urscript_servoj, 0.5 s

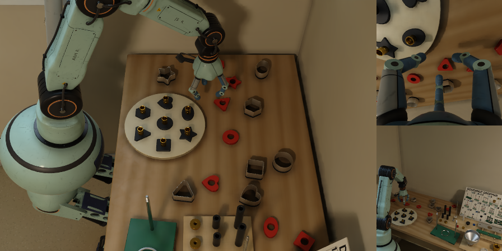R joints -16 8 112 -5 48 -22, 394 107 877, 1 -1 -100, 76 65 0, 59, tips 0 -38 147, 32 19 146, -32 18 147. Torso joints 143. Base. Camera 340 -857 1987, 0 60 -80, 100 0 0
servoj([-0.2716, 0.1398, 1.9630, -0.0845, 0.8418, -0.3867])
rq_move(149)
set_thumb([0.000, -0.038, 0.147])
set_index([0.032, 0.019, 0.146])
set_middle([-0.032, 0.018, 0.147])
set_torso([0.143])
set_base([0.000, 0.000, 0.0000])

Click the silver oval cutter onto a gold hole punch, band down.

servoj([-0.3542, 0.3955, 1.5419, -0.0884, 1.0072, -0.6270])
rq_move(138)
set_thumb([0.000, -0.040, 0.146])
set_index([0.034, 0.020, 0.146])
set_middle([-0.035, 0.020, 0.147])
